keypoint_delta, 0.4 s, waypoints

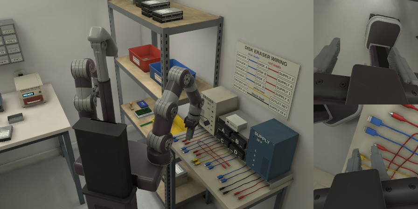R 151 1022 1344, -17 98 -10, 49 17 86, 22. L -358 897 1505, 0 100 0, 95 0 -31, 94. Base. Camera 1138, -2 51 86, 100 4 0

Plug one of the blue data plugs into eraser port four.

R492547535507498487446490496 L500500500 B500500500
